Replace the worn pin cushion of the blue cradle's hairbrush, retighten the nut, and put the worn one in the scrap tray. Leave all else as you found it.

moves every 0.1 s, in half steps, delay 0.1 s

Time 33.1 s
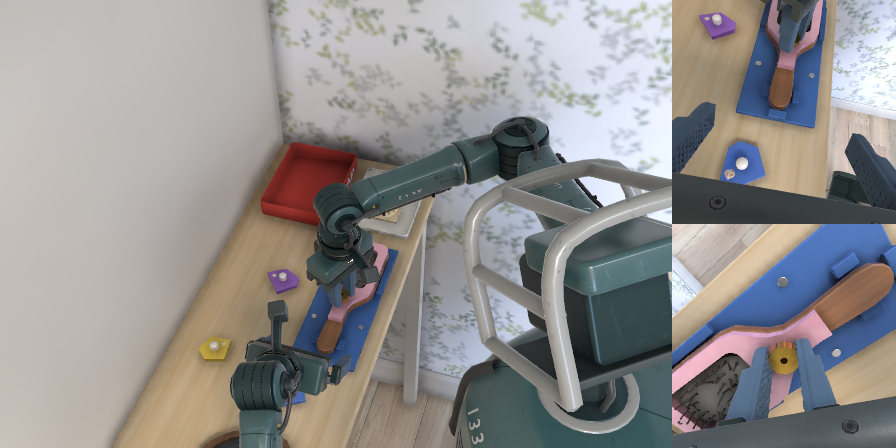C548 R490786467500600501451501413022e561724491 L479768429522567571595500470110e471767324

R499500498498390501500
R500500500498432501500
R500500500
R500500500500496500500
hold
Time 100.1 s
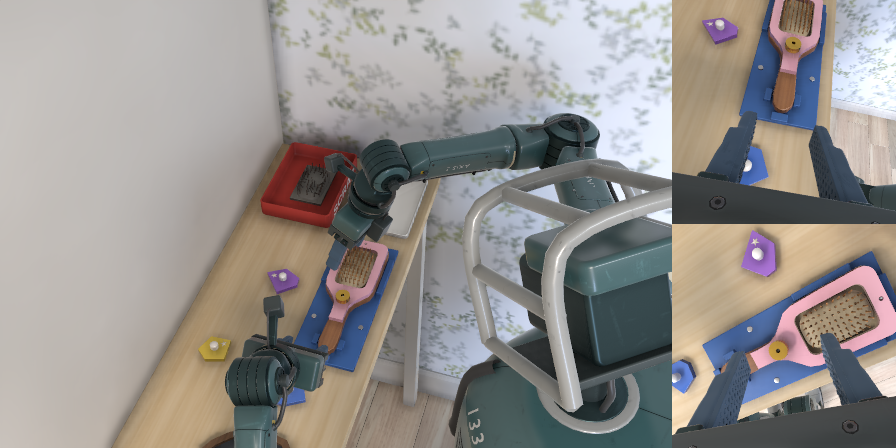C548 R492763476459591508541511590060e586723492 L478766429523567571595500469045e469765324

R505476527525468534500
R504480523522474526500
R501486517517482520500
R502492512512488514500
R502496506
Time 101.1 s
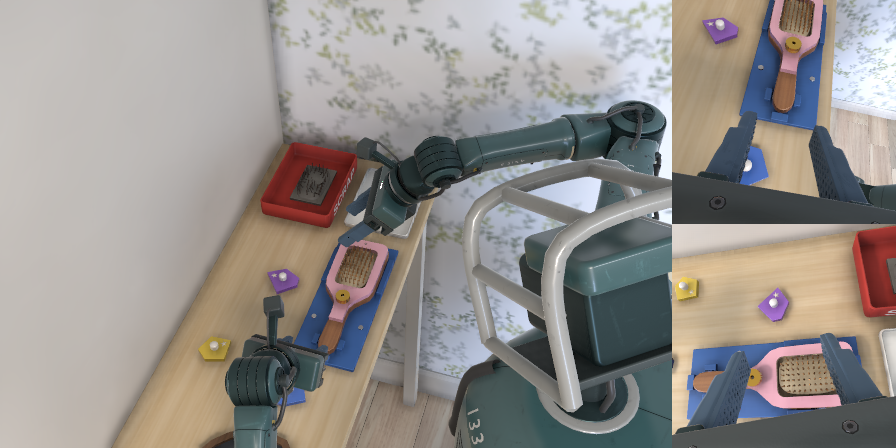C548 R492758482436576512518500598060e602717489 L478766429523567571595500469045e469765325

hold
hold
hold
hold
hold
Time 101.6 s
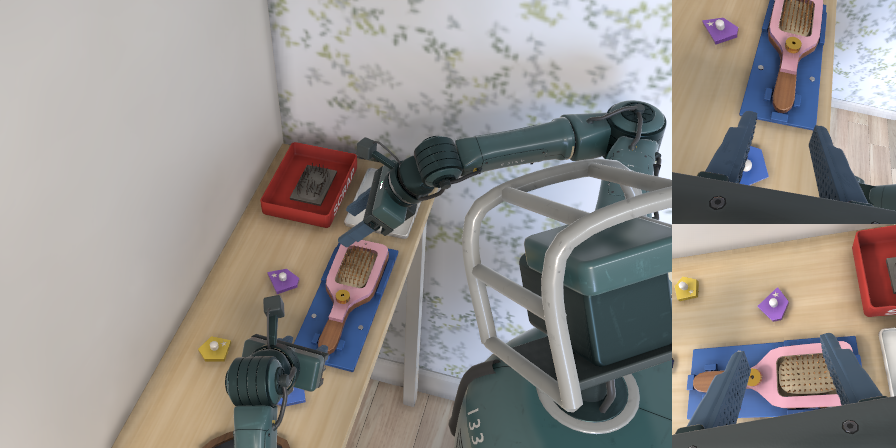C548 R492758482436576512518500598060e602717489 L477766429523567571595500469045e469765325

done
